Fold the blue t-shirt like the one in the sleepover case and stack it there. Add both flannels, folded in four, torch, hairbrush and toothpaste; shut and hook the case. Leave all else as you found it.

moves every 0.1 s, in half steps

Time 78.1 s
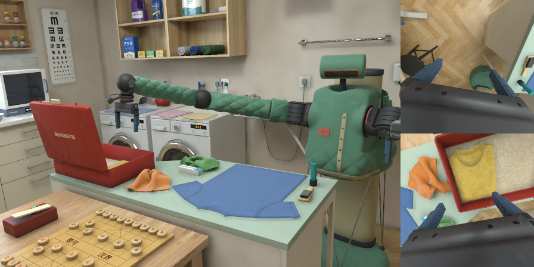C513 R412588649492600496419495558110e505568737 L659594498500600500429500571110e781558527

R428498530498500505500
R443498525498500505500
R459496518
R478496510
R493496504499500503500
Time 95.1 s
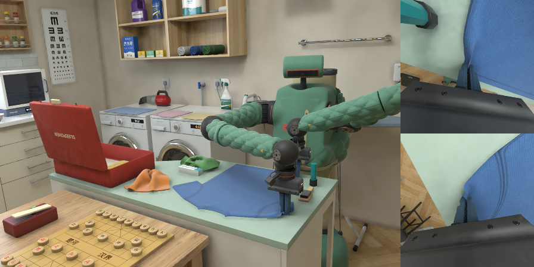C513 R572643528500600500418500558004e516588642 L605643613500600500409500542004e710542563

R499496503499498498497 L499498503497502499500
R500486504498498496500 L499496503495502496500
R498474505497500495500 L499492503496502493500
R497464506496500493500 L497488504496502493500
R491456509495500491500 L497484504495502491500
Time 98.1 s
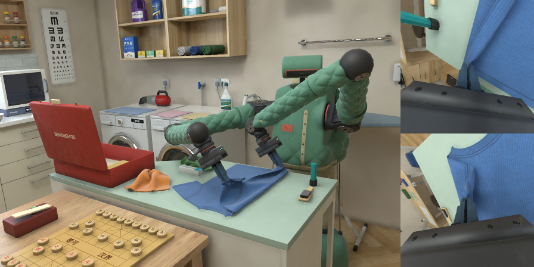C513 R524626562547582467433557547003e468608699 L590635623548582468432558545004e649520580

R484538513492500490500e494542526 L497508504492502490500e456506515
R488538511494500489500e496540523 L500508504492502490500
R491536509494500489500 L499506503492502490500
R497530506495500491500 L499504503495502491500
R501522502495500496500 L503504501497502495500
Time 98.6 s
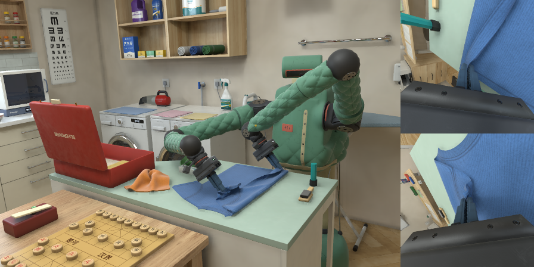C513 R520636564554575463438566543003e466617706 L589638624554575462438566543004e640520584

R502514499496500497500 L504502500498502496500
R503504501
R501500502
hold
hold
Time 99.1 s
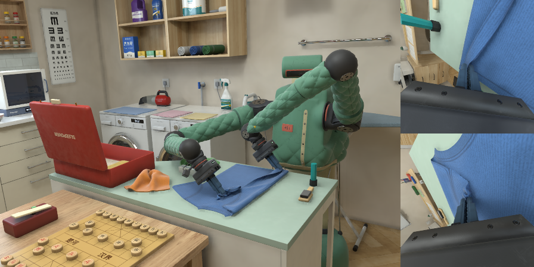C513 R520638564555574462439567542003e466619707 L589638624555574461439567543004e639520584

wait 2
R504496498
R505496497 L504498500
hold
R504498500
hold
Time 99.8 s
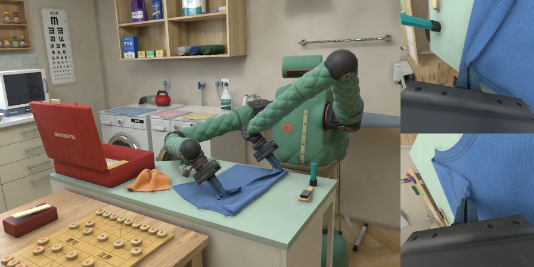C513 R521638564555574462439567542003e466619707 L589638624555574461439567543004e639521584

hold
R508490498501500502500
R512484493502500504500
R519476489504500507500
R525468487507500508500
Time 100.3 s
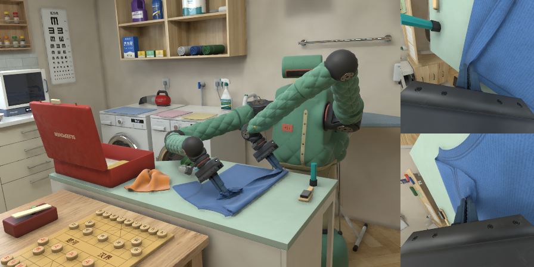C513 R523635562553577463437564544003e467617704 L589638624555574461439567543004e639520584

R532460483508500511500
R532456480508500511500e518460449
R536452478508500514500e520452446
R538452477508500514500
R543456474508500514500
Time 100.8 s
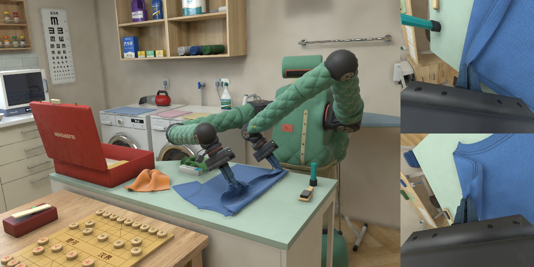C513 R532624556544585470430553548003e471605692 L589638624555574461439567543004e639520584

R543462474509500513500
R545466473509500513500
R545466471509500513500
R538472474508500514500
R532476480507500512500
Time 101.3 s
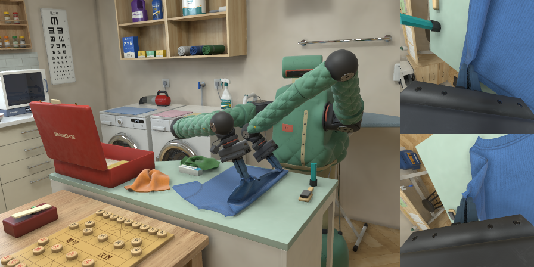C513 R542617549534591477425541552003e479594678 L589638624555574461439567543004e639520584

R526480486505502509500e526480465
R520486491503500505500e519486476
R506496499501500502500
R497504504499500498500
R490514508497500495500
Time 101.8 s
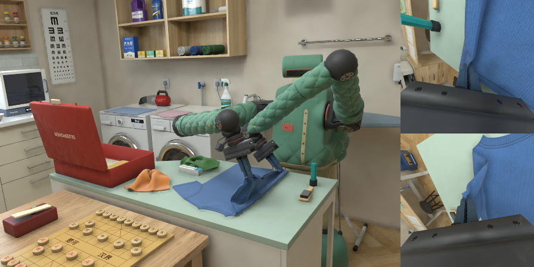C513 R545616548531592478424538553003e482590674 L589638624555574461439567543004e638520584

R485518510496500493500
R481524515493500492500
R480526518493500492500
R478530519492500490500
R480530518494500489500
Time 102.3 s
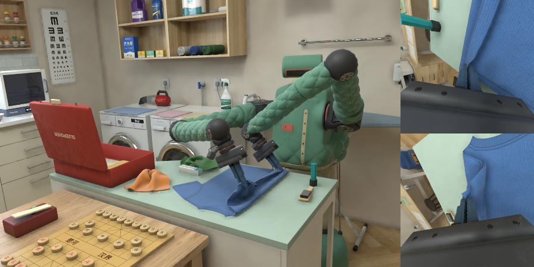C513 R539624552539588473428547550003e476599682 L589638624555574461439567543004e638520584

R478530519494500489500
R477528517492500490500
R476528518492500490500e485540531
R477526520492500489500e484536534
R475526521492500489500e487546534
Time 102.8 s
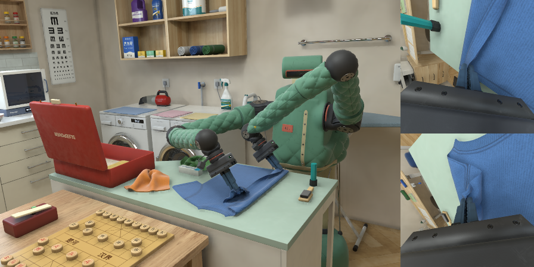C513 R532632557547582467433557547003e471608692 L589638624555574461439567543004e639521584

R475520521492500489500e489542534
R473520522493500488500
R473516522494500489500
R474514519495500491500
R477508517495500496500
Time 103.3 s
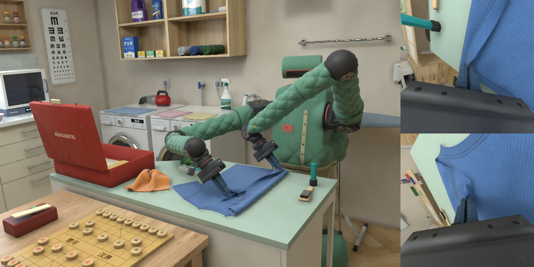C513 R524637562554575463438566543003e467617703 L589638624555574461439567543004e639521584

R484504513496500497500
R490502510
R496500505
hold
R503496501
hold
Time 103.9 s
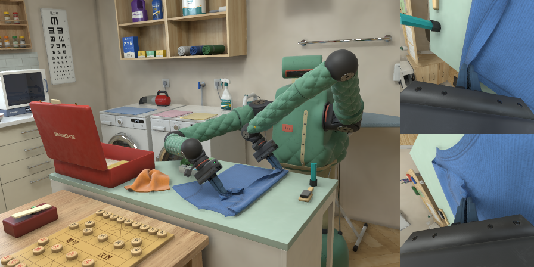C513 R522638563555574462439567543003e466618706 L589638624555574461439567543004e639521584

hold
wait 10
R503496501500500500527 L502494499500500500527
R501494502 L500492500
L499492503
R497494504 L498496505
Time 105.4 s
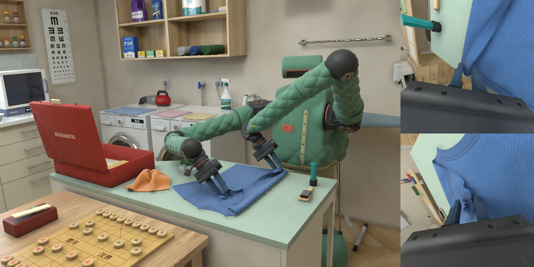C513 R522637564555574462439567543030e466618706 L589637624555574461439567543030e639520584

R494496506 L494496506
R489496508 L489498508
R484496513 L483498514
R479496516 L478498519
R477496520 L475498521
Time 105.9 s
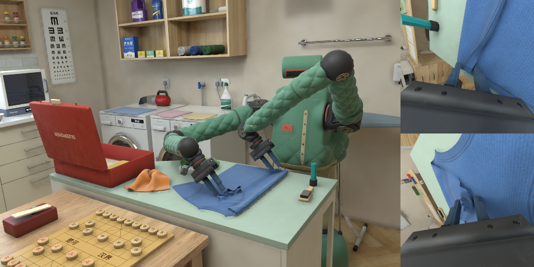C513 R518637566555574462439567543030e465618709 L585637626555574461439567542031e635521586

R477498520 L475498521
R477498520 L475498521
R477498520e496502514 L477498520
R481496515e497500511 L481498515
R486494512 L484496513501500502500
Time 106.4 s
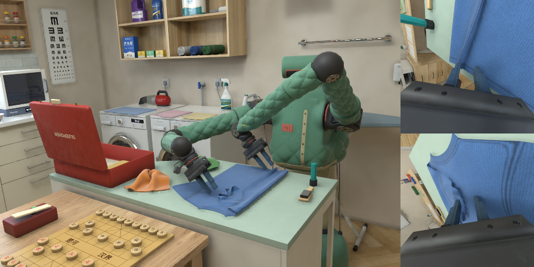C513 R511637571555574462439567542030e463618715 L578637631555574461440567542031e628522589

R484490513505500504500 L483488514504500507500
R477478517508500511500 L478478519508500514500
R468464524513500520500 L468466524513500520500e519498489
R460456531518500524500 L460460531518500524500e523500488
R454456537520500528500 L453458535519500526500
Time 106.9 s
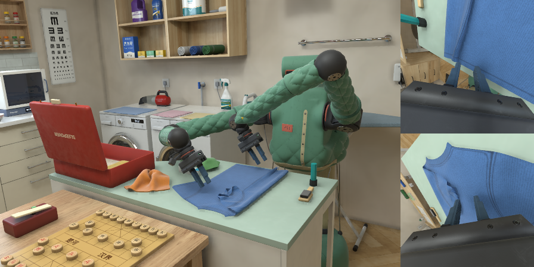C513 R503631576545583469432555548030e461609716 L570631637545584468431555548031e631520588

R449460537520500528500 L449460537520500528500
R446468539520500528500 L449468537520500528500
R444476540520500528500e499452494 L450478539520500528500
R444486540520500528500e499458498 L451490540520500528500e503526480
R443492542520500528500e499470498 L451496540518500529500
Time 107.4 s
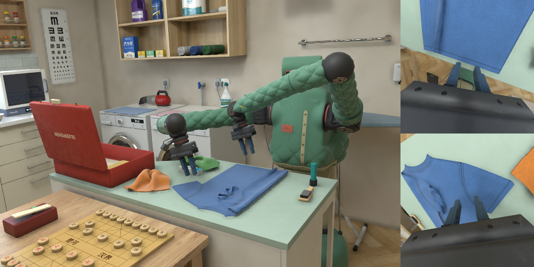C513 R489625586523596485421527555030e460596718 L556625647522596485421527555031e636523584

R443498542520500528500e500476500 L449496540518500529500
R445502541520500528500e501476497 L450502539520500528500
R455498534515498524500 L460500531517500523500
R470498524511498517500 L474500523511500517500
R484496513506500511500 L487498514508500510500
